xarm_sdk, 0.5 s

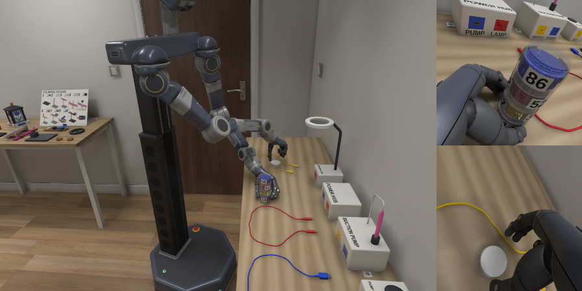R 427 271 48, 1 -1 -100, 55 84 0, 67, tips 15 6 124, 24 88 126, 7 88 126, -10 40 66, -22 39 59. L 463 -54 21, 14 -80 -58, -99 -17 0, 43, tips 16 -17 124, 24 -74 125, 7 -75 125, -10 -43 56, -22 -42 51. Base. Camera 731 -1014 729, -41 81 -42, 90 43 -5
right.set_servo_cartesian([427.0, 271.4, 47.7, -179.9, 0.5, 146.9])
right.set_gripper_position(592)
right.move_thumb(14.8, 5.9, 124.4)
right.move_index(24.0, 87.8, 125.5)
right.move_middle(6.6, 87.8, 125.6)
right.move_ring(-10.1, 40.2, 66.0)
right.move_little(-21.7, 38.7, 59.2)
left.set_servo_cartesian([463.5, -53.8, 20.6, 180.0, -54.5, -80.4])
left.set_gripper_position(381)
left.move_thumb(16.0, -16.7, 124.3)
left.move_index(24.1, -74.2, 125.1)
left.move_middle(7.1, -75.1, 125.2)
left.move_ring(-10.1, -43.2, 55.7)
left.move_little(-22.0, -41.8, 50.6)
base.move(0.0, 0.0, 0.0)

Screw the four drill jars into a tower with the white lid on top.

right.set_servo_cartesian([424.7, 275.2, 36.8, -180.2, 0.1, 149.9])
right.move_thumb(14.9, 6.0, 124.4)
right.move_index(24.0, 88.2, 125.4)
right.move_middle(6.6, 88.3, 125.6)
right.move_ring(-10.1, 40.2, 66.1)
right.move_little(-21.4, 38.7, 59.3)
left.set_servo_cartesian([463.7, -53.0, 19.4, 179.7, -54.4, -80.0])
left.set_gripper_position(250)
left.move_thumb(18.5, -47.9, 116.1)
left.move_index(21.9, -57.5, 121.0)
left.move_middle(6.1, -59.3, 120.3)
left.move_ring(-10.2, -43.4, 55.6)
left.move_little(-21.5, -41.4, 51.0)
base.move(-0.1, -0.1, 0.0)
